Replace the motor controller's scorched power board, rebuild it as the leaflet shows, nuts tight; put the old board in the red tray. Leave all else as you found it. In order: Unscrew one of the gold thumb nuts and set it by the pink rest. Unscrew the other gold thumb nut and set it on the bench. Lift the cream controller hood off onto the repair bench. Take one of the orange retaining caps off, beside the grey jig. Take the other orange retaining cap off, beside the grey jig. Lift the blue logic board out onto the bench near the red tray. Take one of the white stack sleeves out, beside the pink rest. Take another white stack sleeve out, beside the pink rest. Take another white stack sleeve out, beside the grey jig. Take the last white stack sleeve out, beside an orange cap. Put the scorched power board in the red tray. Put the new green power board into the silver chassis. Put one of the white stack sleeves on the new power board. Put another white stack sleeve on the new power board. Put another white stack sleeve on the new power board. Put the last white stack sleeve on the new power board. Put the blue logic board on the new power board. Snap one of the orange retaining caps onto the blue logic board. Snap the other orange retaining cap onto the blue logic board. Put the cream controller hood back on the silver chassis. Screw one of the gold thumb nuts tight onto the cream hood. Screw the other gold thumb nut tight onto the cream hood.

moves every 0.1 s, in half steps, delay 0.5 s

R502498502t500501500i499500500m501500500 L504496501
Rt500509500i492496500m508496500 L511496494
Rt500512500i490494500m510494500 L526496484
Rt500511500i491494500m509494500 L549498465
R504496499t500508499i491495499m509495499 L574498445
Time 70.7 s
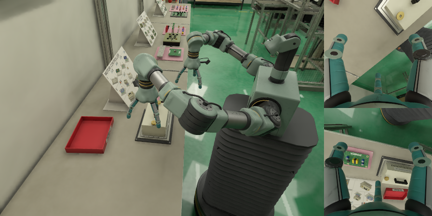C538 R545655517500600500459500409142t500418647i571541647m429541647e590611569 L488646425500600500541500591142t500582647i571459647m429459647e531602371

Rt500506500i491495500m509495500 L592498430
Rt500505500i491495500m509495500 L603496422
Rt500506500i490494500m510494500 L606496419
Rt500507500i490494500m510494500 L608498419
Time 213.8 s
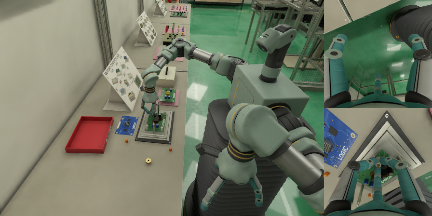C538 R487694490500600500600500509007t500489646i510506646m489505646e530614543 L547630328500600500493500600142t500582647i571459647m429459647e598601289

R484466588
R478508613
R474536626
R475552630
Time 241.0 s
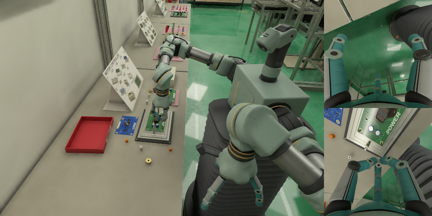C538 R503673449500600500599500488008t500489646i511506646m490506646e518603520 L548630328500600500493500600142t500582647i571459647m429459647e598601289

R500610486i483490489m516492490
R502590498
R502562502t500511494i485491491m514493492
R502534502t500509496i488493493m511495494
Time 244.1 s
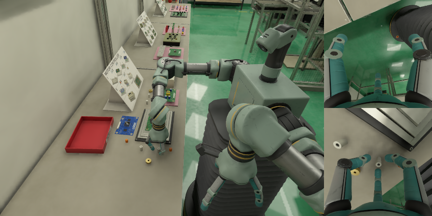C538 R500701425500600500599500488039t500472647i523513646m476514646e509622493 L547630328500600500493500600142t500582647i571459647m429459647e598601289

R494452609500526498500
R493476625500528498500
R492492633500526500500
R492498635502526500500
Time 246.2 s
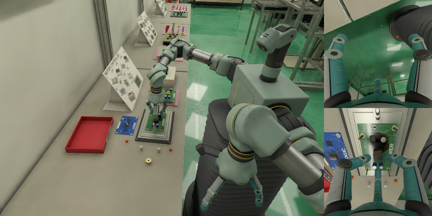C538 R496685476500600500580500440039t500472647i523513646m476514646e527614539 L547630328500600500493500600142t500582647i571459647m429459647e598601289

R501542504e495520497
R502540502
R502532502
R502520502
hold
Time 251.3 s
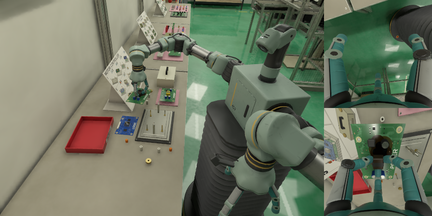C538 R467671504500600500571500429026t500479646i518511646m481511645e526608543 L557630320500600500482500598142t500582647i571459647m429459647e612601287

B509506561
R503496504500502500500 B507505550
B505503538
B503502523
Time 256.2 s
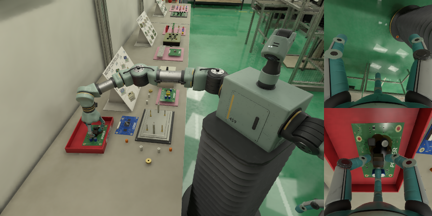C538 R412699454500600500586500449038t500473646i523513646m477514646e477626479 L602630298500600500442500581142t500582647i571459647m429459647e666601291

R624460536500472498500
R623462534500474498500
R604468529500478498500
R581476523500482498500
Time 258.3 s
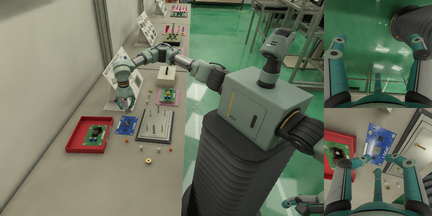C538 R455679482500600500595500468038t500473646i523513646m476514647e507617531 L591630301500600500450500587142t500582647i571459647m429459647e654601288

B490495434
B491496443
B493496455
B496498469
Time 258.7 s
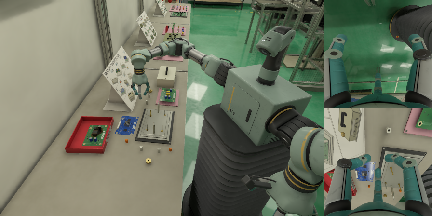C538 R474679517500600499586500449038t500473646i523513646m476514647e535617554 L568630312500600500470500595142t500582647i571459647m429459647e627601285

B498499484
hold
hold
hold
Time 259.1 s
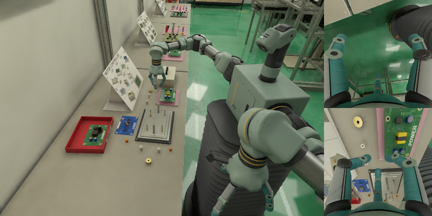C538 R497679545500600499575500434038t500473646i523513646m476514647e564617569 L551630325500600500489500599142t500582647i571459647m429459647e603601288

hold
hold
hold
hold
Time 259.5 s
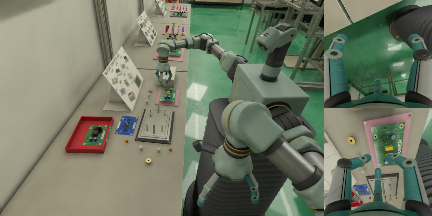C538 R505679552500600499571500429038t500473646i523513646m476514647e573617572 L545630330500600500495500600142t500582647i571459647m429459647e595601290

hold
R512504496500496500500
R521514494500492500500
R539530489500486500500
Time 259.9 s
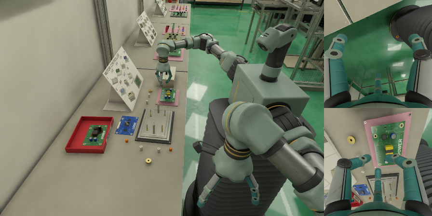C538 R505679552500600500571500429038t500473646i523513646m476514647e573617572 L546630329500600500495500600142t500582647i571459647m429459647e596601290

R549538488500482500500
R548538486500482500500
R539530489500484500500
R523516494
hold
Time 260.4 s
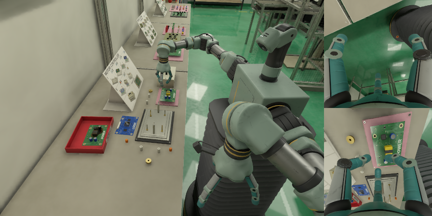C538 R506680552500600500572500431038t500473646i523513646m476514647e574617573 L545630329500600500495500600142t500582647i571459647m429459647e596601290

hold
hold
hold
hold
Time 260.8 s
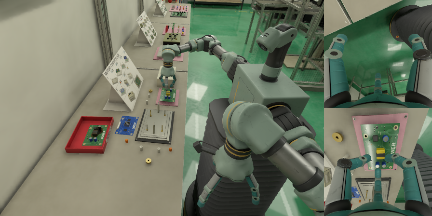C538 R513686550500600500579500438038t500473646i523513646m476514647e579620574 L546630329500600500495500600142t500582647i571459647m429459647e596601290

hold
R502510500
R502524502
R504538501
R504544501
R504540499
R502532500
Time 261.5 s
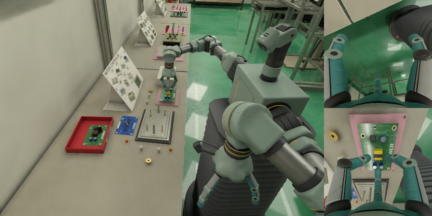C538 R515687549500600500580500440038t500473646i523513646m476514647e580621575 L546630329500600500495500600142t500582647i571459647m429459647e596601290

R502518500
R502508500
hold
hold
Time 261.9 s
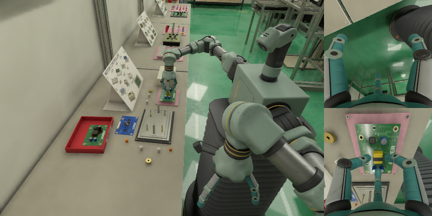C538 R515693550500600500580500440038t500473646i523513646m476514647e580622575 L546630329500600500495500600142t500582647i571459647m429459647e596601290

hold
Rt500504501i496498501m505497500
hold
Rt500505500i496498500m505497500
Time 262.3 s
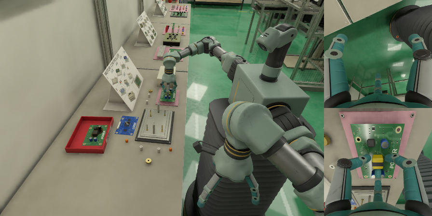C538 R515697550500600500580500440038t500473646i523513646m476514647e579622574 L546630329500600500495500600142t500582647i571459647m429459647e596601290

Rt500504499
Rt500506498i493496497m507496497
Rt500510496i488493494m512493494
Rt500511495i485491492m515491492
Rt500511495i486492493m514492493
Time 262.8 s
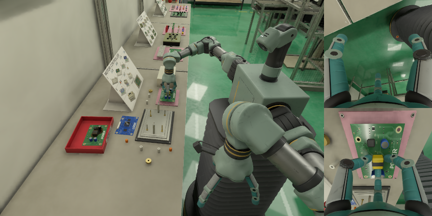C538 R515697550500600500580500440031t500476647i520512647m480512647e579622574 L546630329500600500495500600142t500582647i571459647m429459647e596601290

R502490500
R502476500
R502452500
R502424500
R500400490
R496384476t500512495i485491492m515491492
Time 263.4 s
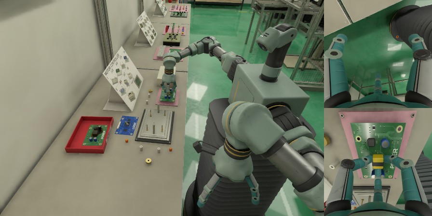C538 R515697550500600500580500440026t500479646i518511646m482510646e579622574 L546630329500600500495500600142t500582647i571459647m429459647e596601290

R489396447t500513494i483489491m517490491
R480426414t500515493i481488489m519489489e440462480
R473458385
R468474371
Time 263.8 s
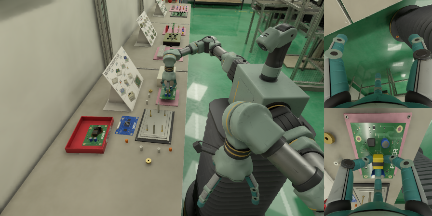C538 R515691550500600500580500440026t500479646i518511646m482510646e580622575 L546630329500600500495500600142t500582647i571459647m429459647e596601290

R468480368
R470482369
R470482369
R470482369
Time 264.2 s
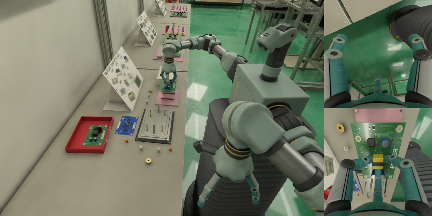C538 R513675543500600500580500440025t500479646i518510646m483510646e576618574 L546630330500600500495500600142t500582647i571459647m429459647e596601290

R470482367
R468482368
R468484369e406480412
R468488369
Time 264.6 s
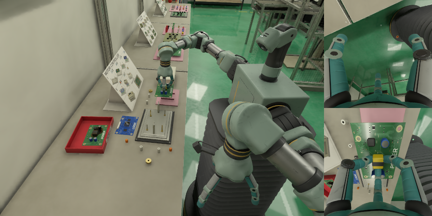C538 R507671521500600500580500440025t500479646i518510646m483510646e561612567 L545630329500600500495500600142t500582647i571459647m429459647e596601290

R475512387
R482552418
R490578455
R497578482
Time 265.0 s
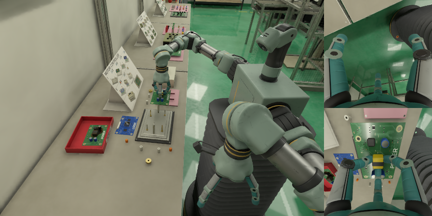C538 R501669499500600500580500440025t500479646i518510646m483510646e544609555 L546630329500600500495500600142t500582647i571459647m429459647e596601290

R501554496
R502528502
hold
R502500502
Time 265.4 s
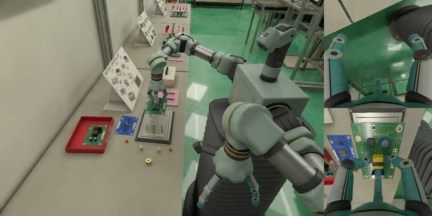C538 R496670479500600500580500440025t500479646i518510646m483510646e530608541 L546631329500600500495500600142t500582647i571459647m429459647e596601290

hold
hold
hold
R502500500
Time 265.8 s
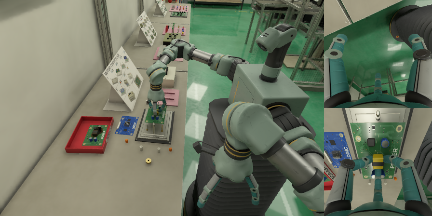C538 R496682476500600500580500440025t500479646i518510646m483510646e528615539 L546630329500600500495500600142t500582647i571459647m429459647e596601289

R502504500
R502508498502500502500
R502510500
R502512500
R502512502
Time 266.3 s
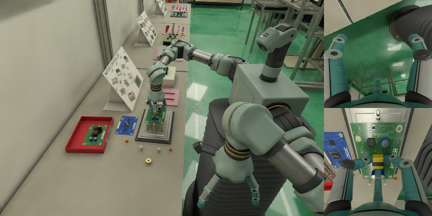C538 R496682476500600500580500440025t500479646i518510646m483510646e528615539 L546630329500600500495500600142t500582647i571459647m429459647e596601289

R502510502
R502510502
R502510502
R502510502
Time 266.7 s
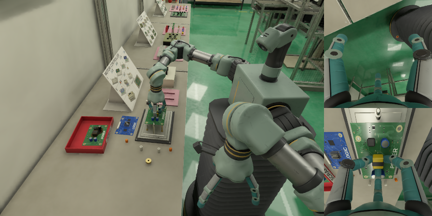C538 R496684476500600501580501440025t500479646i518510646m483510646e527616538 L546630329500600500495500600142t500582647i571459647m429459647e596601289

R502510502
R502510502
R502510502
R502510502
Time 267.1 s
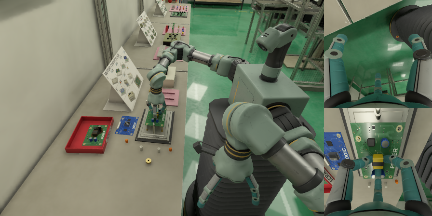C538 R496686476500600501580501440025t500479646i518510646m483510646e527617538 L546630329500600500495500600142t500582647i571459647m429459647e596601289

R502512502
R502512502
R502512502
R502510502
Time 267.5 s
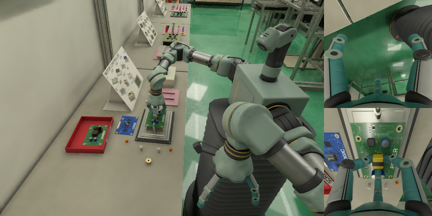C538 R496688476499600501580501440025t500479646i518510646m483510646e527619538 L546630329500600500495500600142t500582647i571459647m429459647e596601289

R502510502
R502510502
R502510502
R502510502
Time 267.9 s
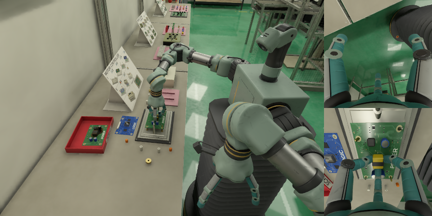C538 R496691476500600501580501440025t500479646i518510646m483510646e527620538 L546630329500600500495500600142t500582647i571459647m429459647e596601289

R502510502
R502510502
hold
hold
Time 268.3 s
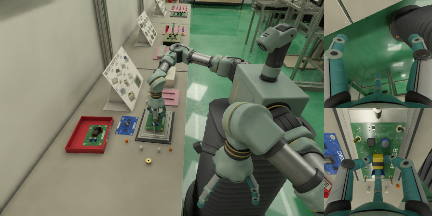C538 R496693476499600501580501440025t500479646i518510646m483510646e526622538 L546630329500600500495500600142t500582647i571459647m429459647e596601289

hold
R500498502t500511495i486491493m513492493
Rt500504498i495497498m505497498
Rt500499500i501500500m499500500
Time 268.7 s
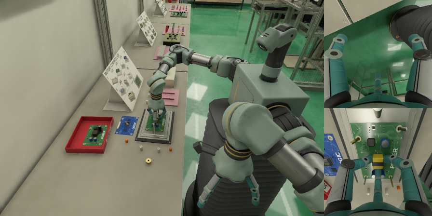C538 R496695476500600501580501440025t500479646i518510646m483510646e526623538 L546630329500600500495500600142t500582647i571459647m429459647e596601289

Rt500498500i502501500m498501500
Rt500497500i502501500m497502500
Rt500497500i503501500m497502500
Ri502501500
hold
Rt500499500m498501500
Rt500499500i501501500
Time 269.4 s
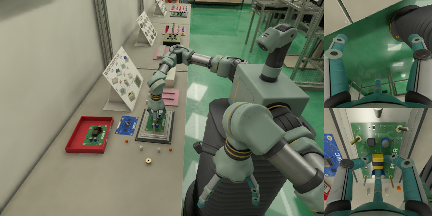C538 R496695476500600501580501440030t500477646i521512646m481511646e526623538 L546630329500600500495500600142t500582647i571459647m429459647e596601289

R502496502
R502486502
R502472502m499500500
R502448502500498500500
R504424499500492500500
R504404485500486500500
R506398464500478500500t500499500
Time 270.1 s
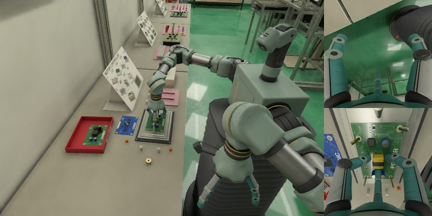C538 R496696476499600501580501440037t500473646i523513646m478513646e526623538 L546630329500600500495500600142t500582647i571459647m429459647e596601289

R508422430500474500500
R509456399500474498500
R512484376500474498500
R510496368500474500500
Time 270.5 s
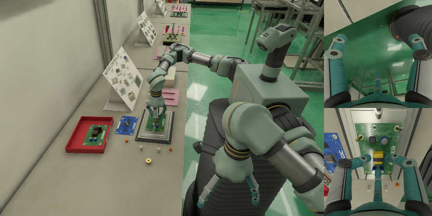C538 R496689476499600501580501441038t500473646i524514646m477513646e527619538 L546630329500600500495500600142t500582647i571459647m429459647e596601289

R512500368498474500500
R515500370498474500500
R515506372498474500500
R512518380498472500500
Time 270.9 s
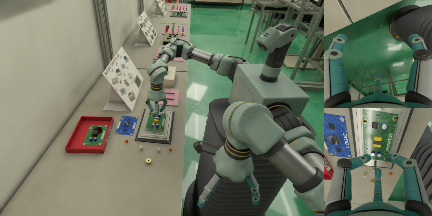C538 R497675466499600501588501452038t500472646i524514646m477513646e523611531 L546630329500600500495500600142t500582647i571459647m429459647e596601289

R509550409498474500500
R507578444498476500500
R504586477498480500500
R503570493498484500500
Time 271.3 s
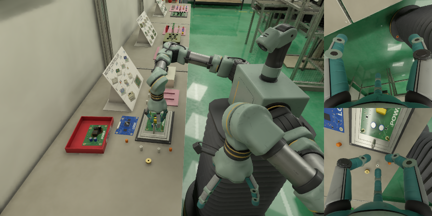C538 R498675444500600501594500466038t500472646i524514646m477513646e515610512 L545631329500600500495500600142t500582647i571459647m429459647e596601289

R502540502
hold
hold
hold
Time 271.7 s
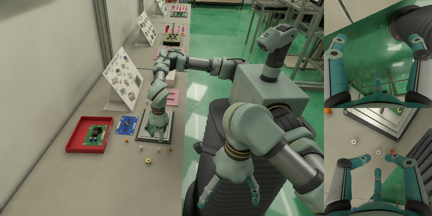C538 R499682426500600500598500481038t500472646i524514646m477513646e511615496 L546631329500600500495500600142t500582647i571459647m429459647e596601290

hold
hold
hold
hold
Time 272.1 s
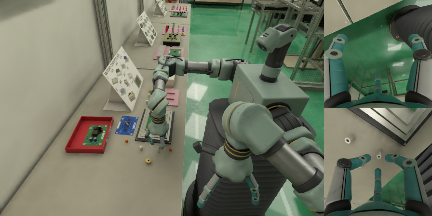C538 R499692425500600500599500488038t500472646i524514646m477513646e511621494 L546630329500600500495500600142t500582647i571459647m429459647e596601290

hold
R501498504
hold
hold
hold
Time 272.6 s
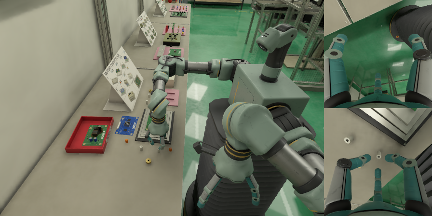C538 R500692425500600500599500488038t500472646i524514646m477513646e511621494 L546630329500600500495500600142t500582647i571459647m429459647e596601290

R504510501t500504500i497498500m503498500
R506522501i496498500
R507538503t500505500i496498500m503498500
R504542501t500501500i499500500m501500500
R502540502t500505499i494496498m506497498
R502532502t500502500i498499500m502499500
R502518502t500505498i494496498m505497498
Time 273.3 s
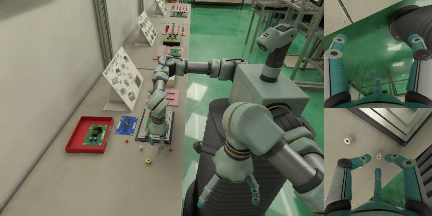C538 R500693426500600500599500488035t500474646i522513646m478513646e511621495 L546630329500600500495500600142t500582647i571459647m429459647e596601290

Rt500499501i501501501m499500501
Rt500504499i495497498m505497498
Rt500498501i503501501m498501501
Rm498501501
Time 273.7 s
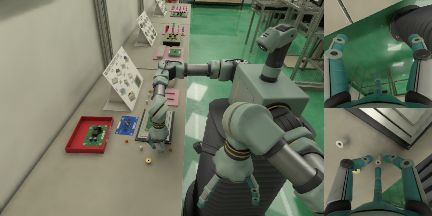C538 R500700425500600500599500487026t500479646i518510646m482511645e511626494 L546630329500600500495500600142t500582647i571459647m429459647e596601290

Rm497502502
Rt500504500i497499501m502499501
Rt500504500
Rt500504500m504498500
Rt500504500i495497500m504498500
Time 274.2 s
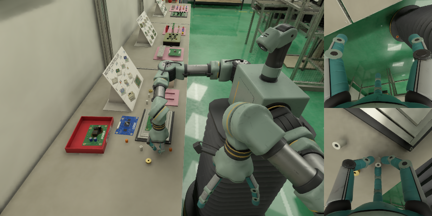C538 R500702425500600500599500488019t500482646i515508645m485509645e511628494 L546630329500600500495500600142t500582647i571459647m429459647e596601290

Rt500504500m504498500
Rt500504500i495497500m504497500
Rt500504500i495497500m504497500
Rt500502499i496498498m504498498
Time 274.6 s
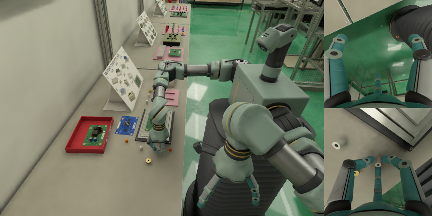C538 R500702425500600500599500488020t500482646i516509647m484509647e511628494 L546630329500600500495500600142t500582647i571459647m429459647e596601290

Rt500507496i490494493m510495494
Rt500512493i484491488m516491489
R502492502t500513493i482490488m517490489
R502478502i483491489
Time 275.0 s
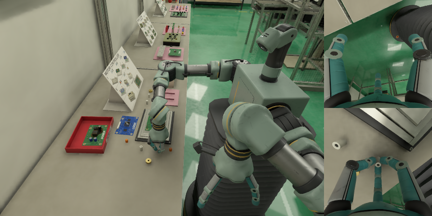C538 R500701425500600500599500488011t500487647i511506647m488507647e511628494 L546630329500600500495500600142t500582647i571459647m429459647e596601290

R502452502
R503422504i483493490
R504398512
R505384528
